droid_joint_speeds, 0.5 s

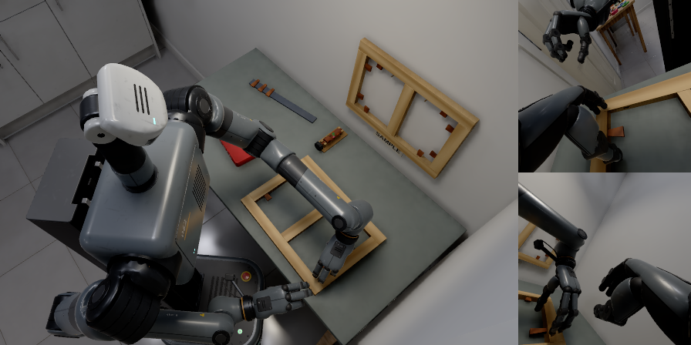R joints -51 6 -16 126 131 -20 -123, 371 -79 152, 74 35 -57, 61 1 79, 25, tips 17 26 123, 25 67 124, 6 68 124, -13 40 67. L joints 25 24 -42 89 70 -80 -73, 449 31 48, -2 0 -100, 42 91 0, 77, tips 17 0 124, 28 -93 125, 6 -93 125, -13 -40 66. Torso joints 787. Base. Camera 333 -320 1226, -9 48 -87, 99 10 -5

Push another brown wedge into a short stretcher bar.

[0.00, 0.00, 0.00, 0.00, 0.00, 0.00, 0.00, 0.74, 0.000, 0.000, 0.000, 0.000, 0.000, 0.000, 0.000, 0.000, 0.000, 0.000, 0.000, 0.000, -0.26, 0.02, 0.08, 0.24, -0.32, 0.32, 0.55, 0.18, 0.000, 0.000, 0.000, 0.000, 0.000, 0.000, 0.000, 0.000, 0.000, 0.000, 0.000, 0.000, 0.000, 0.000, 0.000, 0.000]
